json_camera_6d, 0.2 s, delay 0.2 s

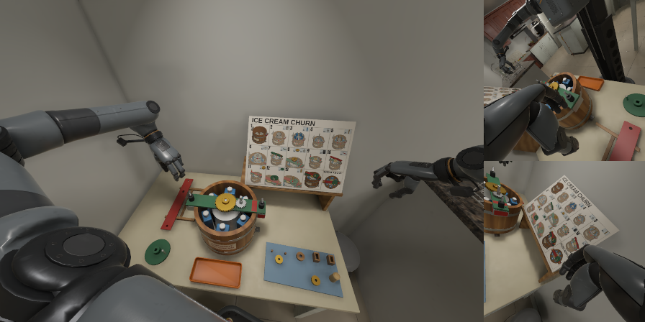R 470 92 526, 0 73 68, -47 -60 65, 30, tips 17 24 124, 26 70 124, 6 70 125, -13 40 67. L -278 47 643, 1 75 66, -83 -36 42, 59, tips 16 -9 123, 27 -84 124, 6 -85 125, -13 -40 66. Base. Camera 746, 0 -74 -67
{"right": {"position": [0.470, 0.092, 0.526], "rotation": [-0.884, 0.315, -0.345, -0.467, -0.603, 0.647], "gripper": 0.030, "thumb": [0.017, 0.024, 0.124], "index": [0.026, 0.070, 0.124], "middle": [0.006, 0.070, 0.125], "ring": [-0.013, 0.040, 0.067]}, "left": {"position": [-0.278, 0.047, 0.643], "rotation": [-0.551, 0.558, -0.621, -0.835, -0.361, 0.416], "gripper": 0.059, "thumb": [0.016, -0.009, 0.123], "index": [0.027, -0.084, 0.124], "middle": [0.006, -0.085, 0.125], "ring": [-0.013, -0.040, 0.066]}, "base": [0.000, 0.000, 0.000]}

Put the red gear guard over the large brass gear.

{"right": {"position": [0.470, 0.092, 0.527], "rotation": [-0.884, 0.315, -0.345, -0.467, -0.603, 0.647], "gripper": 0.030, "thumb": [0.017, 0.024, 0.124], "index": [0.026, 0.070, 0.124], "middle": [0.006, 0.070, 0.125], "ring": [-0.013, 0.040, 0.067]}, "left": {"position": [-0.321, 0.058, 0.703], "rotation": [-0.303, 0.645, -0.701, -0.953, -0.196, 0.231], "gripper": 0.059, "thumb": [0.016, -0.009, 0.123], "index": [0.027, -0.085, 0.124], "middle": [0.006, -0.085, 0.125], "ring": [-0.013, -0.040, 0.066]}, "base": [0.000, 0.000, 0.000]}
